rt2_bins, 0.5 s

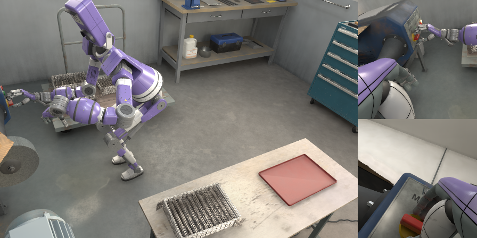R 657 -207 681, 94 28 -21, 20 6 98, 39, tips 15 20 124, 21 74 125, 5 74 125, -12 75 122. L 470 247 795, -21 -15 -97, -58 81 0, 87, tips 15 4 125, 21 -98 126, 4 -98 125, -12 -98 122. Base. Camera 596 1495 1738, -46 -65 -60, -86 51 10

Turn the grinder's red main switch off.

0 128 128 128 128 128 128 175 128 132 128 128 125 128 127 124 128 128 124 128 128 128 128 128 128 128 23 128 128 128 128 128 128 128 128 128 128 128 128 128 128 128
